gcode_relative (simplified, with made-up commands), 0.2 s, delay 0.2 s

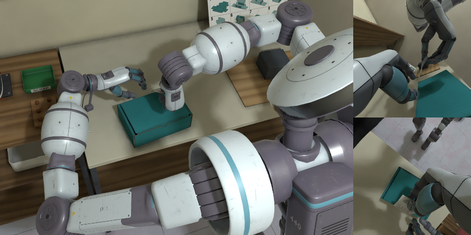R 580 142 1000, 79 6 -61, -61 -5 -79, 0, tips 21 48 152, 29 65 154, 6 65 154. L 648 228 966, 1 -62 -78, -17 77 -61, 30, tips 21 -33 154, 30 -83 155, 5 -83 155. Base. Camera -217 465 1995, 54 -26 -80, -35 -93 7

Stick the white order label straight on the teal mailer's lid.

T1 G91 G1 X-0.1 Y0.1 Z-0.9 A-0.1 B0.0 C0.2 S0.0
T2 G91 G1 X-0.6 Y0.6 Z-0.8 A0.0 B0.0 C0.0 S29.9
